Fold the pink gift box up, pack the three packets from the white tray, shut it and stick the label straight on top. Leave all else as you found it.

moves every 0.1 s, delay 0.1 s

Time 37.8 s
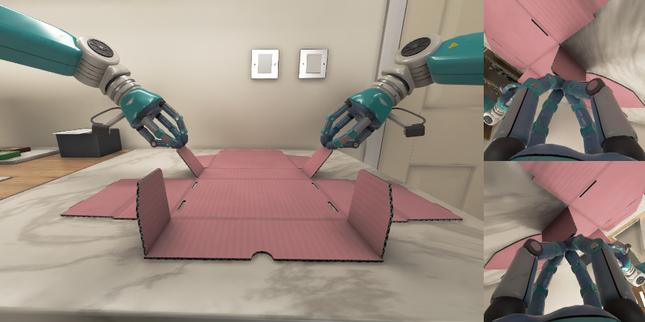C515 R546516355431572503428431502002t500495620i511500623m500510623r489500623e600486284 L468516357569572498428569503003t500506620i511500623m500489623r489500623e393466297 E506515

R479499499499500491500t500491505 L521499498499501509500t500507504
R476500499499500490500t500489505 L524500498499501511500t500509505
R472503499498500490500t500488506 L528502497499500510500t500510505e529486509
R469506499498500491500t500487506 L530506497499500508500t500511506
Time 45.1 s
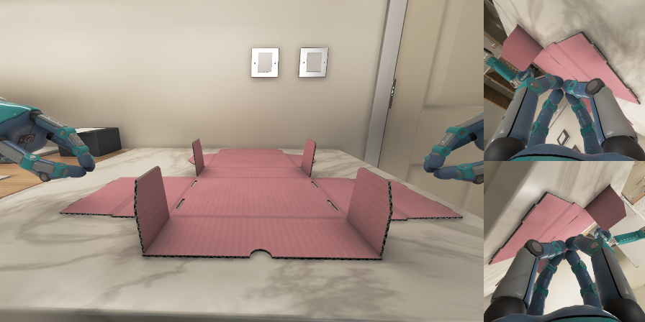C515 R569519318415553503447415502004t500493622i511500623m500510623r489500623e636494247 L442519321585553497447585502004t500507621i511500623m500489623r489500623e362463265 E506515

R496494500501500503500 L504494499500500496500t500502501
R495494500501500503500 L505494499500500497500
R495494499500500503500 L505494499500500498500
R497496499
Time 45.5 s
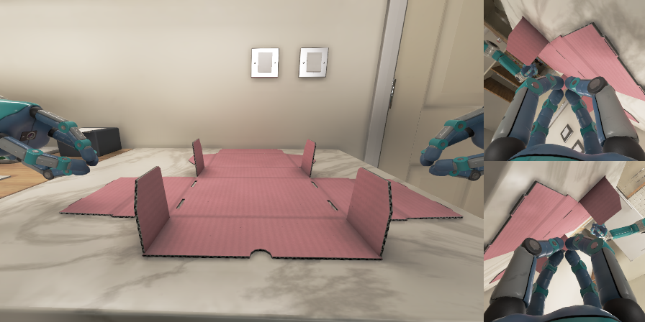C515 R567516318412548503452412502007t500490623i511500623m500510623r489500623e636495247 L444517321588548497452588502008t500511623i510500623m500489623r489500623e362463265 E506515

L501498499500500499500
R499499499
L500499499
R501499500500500498500 L499499500500500502500
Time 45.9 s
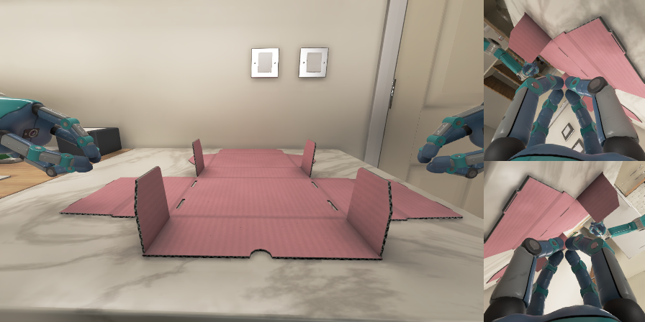C515 R567516318412547503453412502007t500490623i511500623m500510623r489500623e636495247 L445516321588547497453588502008t500511623i510500623m500489623r489500623e362464265 E506515

R507500502500500489500 L493500503500500511500
R513502506500500479500 L487501506501500520500
R514504509500500475500 L486504510501500525500
R513509512499500474500 L488509513500500526500
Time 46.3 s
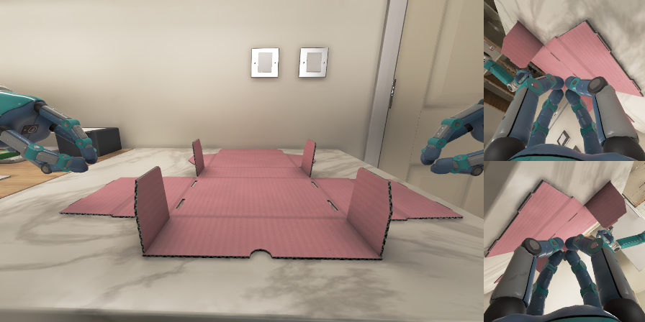C515 R570517319421561503439421502007t500489623i511500623m500510623r489500623e636490250 L442517322580560497440580502008t500511623i510500623m500489623r489500623e363460266 E506515

R511517516499500474500 L490517517500500526500
R509522518499500476500 L492522518501500524500e521490526
R504519511500500484500 L496519511501500515500e515494518
R500512503 L500512503501500506500i501500500
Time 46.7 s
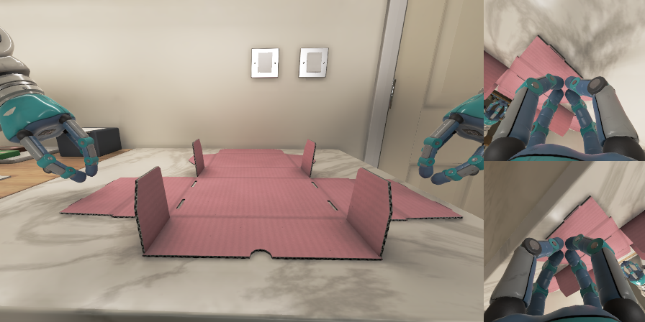C515 R576526327451587501413451503007t500489623i511500623m500510623r489500623e630483260 L436527330549587498413549503008t500511623i510500623m500489623r489500623e371455276 E506515

R498509498500500498500 L501510498500500502500
R498508499 L502508498500500501500
R499505500 L502505499
hold
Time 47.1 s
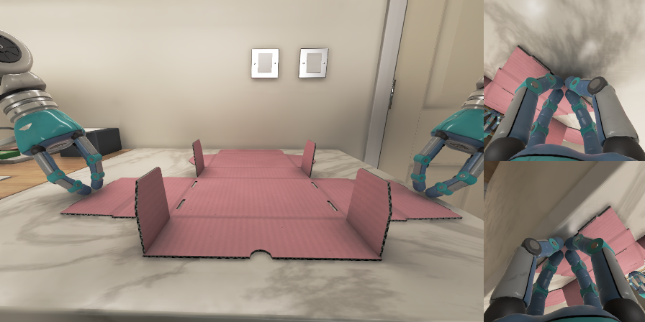C515 R576530327455589501411455503006t500491622i511500623m500510623r489500623e629484260 L437531331546589499411546503006t500509622i511500623m500489623r489500623e372456277 E506515

Rt500498501
Lt500503502
R498500499t500497501 L501500499
R494500499500500499500 L505500499500501501500t500504502
R489500499500500498500t500496502 L510500499500501502500t500505502
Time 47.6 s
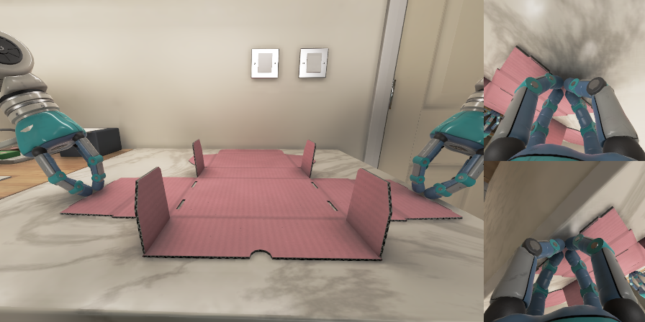C515 R575531327455589502411455504006t500491622i511500623m500510623r489500623e629484261 L437531331545589499411545503006t500509622i511500623m500489623r489500623e372456278 E506515

R487500499500500498500 L512501500500500502500t500505502
R486500499500500498500i500500501r499500501 L512501500500500502500i500500501
R490501499t500497502 L507501499
Lt500502502
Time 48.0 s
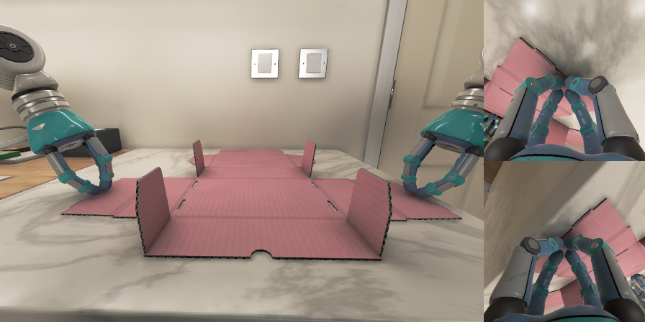C515 R572530328458591502409458504010t500487624i511500623m500510623r490500623e628484263 L440531331542591499409542503009t500512623i511500623m500489623r490500623e374455280 E506515

Rt500501500 L505503499499501499500
Rt500502500 Lt500500502
Rt500503500
R494504499499499503500 L504504499499500498500t500499501
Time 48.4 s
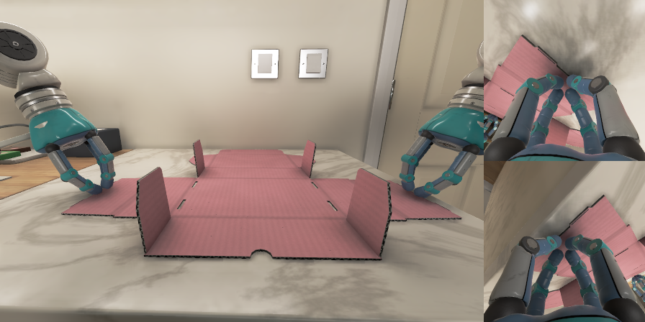C515 R572530328459591503409459504011t500486624i511500623m500510623r489500623e628483263 L440530331541591499409541504010t500513624i511500623m500489623r490500623e375455281 E506515

R494502499499499508500t500504499 L504503499499500492500t500499500
R494501499500499514500t500505499 L504501499499501486500t500499500
R495500499500500516500 L504500499499501484500
R495499499500500516500t500507498 L504498499500500485500t500497499
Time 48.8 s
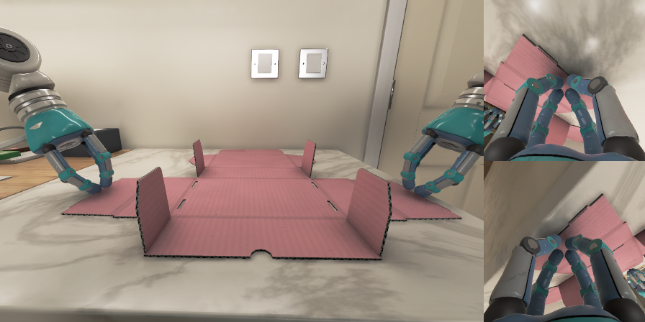C515 R572529327449586503414448504012t500485625i511500623m500510623r489500623e629486260 L440530331552585498415552503011t500514625i511500623m500489623r490500623e371459278 E506515

R495497499500499515500t500508497 L503497499500500486500t500496499
R495495499501499514500t500510496 L503496500500501486500t500494498
R494494500501500513500t500511495 L503494499500501488500t500492497
R494492500501500511500t500513494 L504493499500500490500t500490496
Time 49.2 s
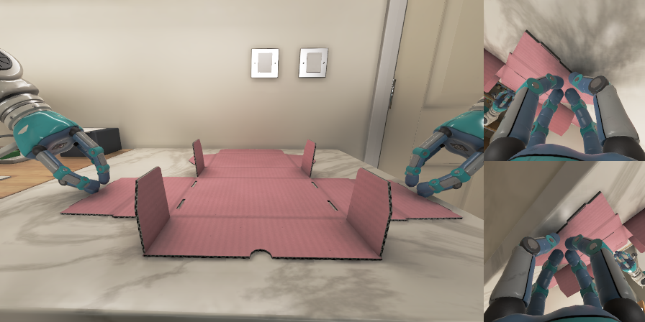C515 R572528327435576503424435503014t500483626i511500623m500510623r489500623e631489257 L440528331565576498425566503014t500517626i511500623m500489623r490500623e368462275 E506515

R494494499500499507500t500513494 L506494498500500493500t500488495
R493497498500499504500t500513493 Lt500487494
Rt500512494 Lt500486493
Lt500486493
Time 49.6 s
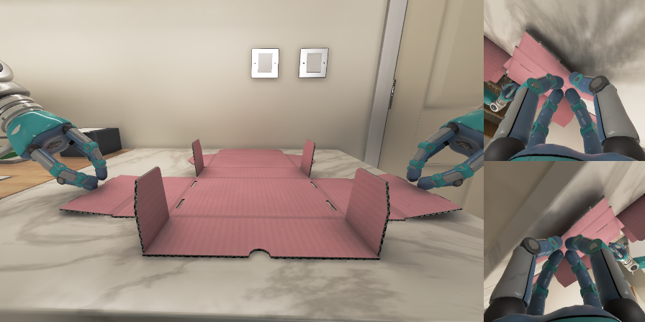C515 R573526327429570503430429503008t500489623i511500623m500510623r489500623e631491256 L439527331571570498430571502013t500516625i510500623m500489623r490500623e367463273 E506515

Lt500486493
Rt500506498
Rt500505498 Lt500488494
R492498499500499503500t500504499 L509496498500501496500
